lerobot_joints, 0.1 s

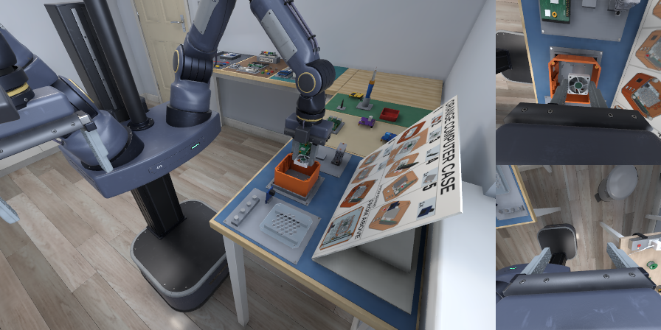R joints 5 1 2 108 -21 72 4, 362 -300 273, 0 0 -100, 0 -100 0, 110. L joints -23 45 -27 93 -1 46 97, 508 180 92, 0 0 -100, 100 7 0, 39. Torso joints 532. Base. Camera 716 -311 484, -50 60 -62, 78 62 -4
{"right_j1.pos": 5.2, "right_j2.pos": 0.8, "right_j3.pos": 2.0, "right_j4.pos": 107.5, "right_j5.pos": -21.1, "right_j6.pos": 71.7, "right_j7.pos": 3.6, "right_grip.pos": 100, "left_j1.pos": -22.8, "left_j2.pos": 45.4, "left_j3.pos": -27.2, "left_j4.pos": 93.0, "left_j5.pos": -1.3, "left_j6.pos": 45.8, "left_j7.pos": 97.5, "left_grip.pos": 35, "t1.pos": 531.7, "forward.pos": 0.0, "left.pos": 0.0, "turn_left.pos": 0.0}

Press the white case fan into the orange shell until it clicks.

{"right_j1.pos": 5.2, "right_j2.pos": 0.8, "right_j3.pos": 2.0, "right_j4.pos": 107.5, "right_j5.pos": -21.1, "right_j6.pos": 71.7, "right_j7.pos": 3.6, "right_grip.pos": 100, "left_j1.pos": -22.6, "left_j2.pos": 45.7, "left_j3.pos": -27.1, "left_j4.pos": 92.9, "left_j5.pos": -1.2, "left_j6.pos": 45.5, "left_j7.pos": 97.4, "left_grip.pos": 26, "t1.pos": 531.7, "forward.pos": -0.1, "left.pos": 0.0, "turn_left.pos": 0.0}
